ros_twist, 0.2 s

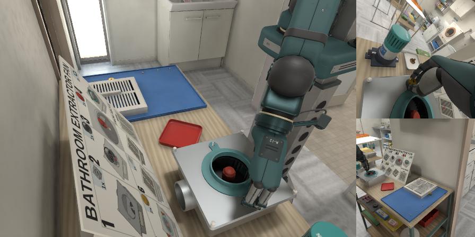R 573 400 100, 5 -3 -100, 76 65 2, 12, tips 13 31 124, 22 60 125, 4 57 125. Base. Camera 837 544 496, -38 -67 -64, -89 45 5

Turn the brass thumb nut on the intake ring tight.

twist: {linear: {x: 0.004, y: -0.004, z: 0.002}, angular: {x: 0.32, y: 0.24, z: -0.53}}
gripper: {position: 0.000}
thumb: {thumb_x: -0.001, thumb_y: -0.009, thumb_z: 0.000}
index: {index_x: 0.000, index_y: 0.000, index_z: 0.000}
middle: {middle_x: 0.000, middle_y: 0.000, middle_z: 0.000}
cmd_vel: {linear: {x: 0.000, y: 0.000}, angular: {z: 0.00}}
